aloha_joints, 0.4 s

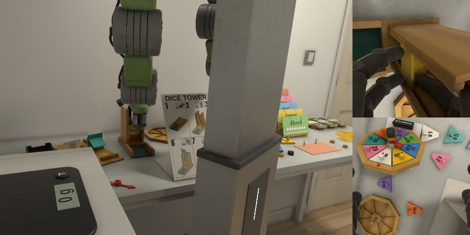R joints 74 -44 74 99 125 141 -117, 174 -531 314, 9 -33 -94, -97 18 -16, 126, tips 18 -74 147, 18 74 147, -18 74 147, -18 -74 147. L joints -48 -9 34 72 145 89 -4, 425 -131 97, 36 -17 -92, 82 -41 40, 17, tips 19 16 147, 18 -16 147, -18 -16 147, -18 16 146. Torso joints 847. Base. Camera -418 687 460, 59 -77 -26, -78 -62 6
[-0.841, -0.165, 0.588, 1.261, 2.525, 1.557, -0.068, 0.13, 0.019, 0.016, 0.147, 0.018, -0.016, 0.147, -0.018, -0.016, 0.147, -0.018, 0.016, 0.146, 1.298, -0.763, 1.297, 1.721, 2.187, 2.462, -2.045, 1.00, 0.018, -0.074, 0.147, 0.018, 0.074, 0.147, -0.018, 0.074, 0.147, -0.018, -0.074, 0.147, 0.847, 0.000, 0.000, 0.000]

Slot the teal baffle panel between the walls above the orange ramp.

[-0.841, -0.186, 0.637, 1.295, 2.495, 1.634, -0.109, 0.19, 0.019, 0.020, 0.147, 0.018, -0.020, 0.147, -0.018, -0.020, 0.147, -0.018, 0.020, 0.146, 1.298, -0.763, 1.297, 1.722, 2.187, 2.462, -2.045, 1.00, 0.018, -0.074, 0.147, 0.018, 0.074, 0.147, -0.018, 0.074, 0.147, -0.018, -0.074, 0.147, 0.847, 0.000, 0.000, 0.000]
